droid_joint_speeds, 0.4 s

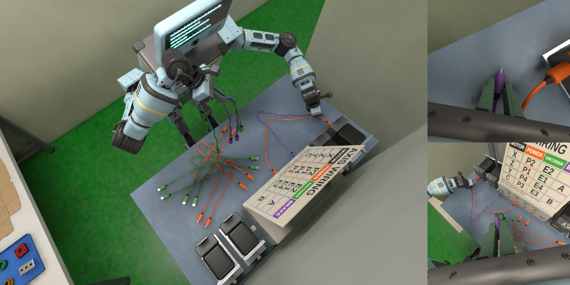R joints 139 31 -57 97 105 -96 27, 434 -80 546, 40 47 -79, 77 -64 0, 5. L joints 86 58 -78 83 47 -71 82, 589 493 15, 33 37 -87, 74 -67 0, 16. Torso joints 440. Base. Camera 807 -381 1198, -37 23 -90, 64 76 -7

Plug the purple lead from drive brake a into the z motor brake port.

[-0.01, 0.00, 0.00, 0.01, 0.00, 0.00, 0.00, 1.00, 0.15, 0.09, -0.02, 0.29, 0.07, -0.20, 0.02, 1.00, 0.001, 0.000, 0.000, 0.000]
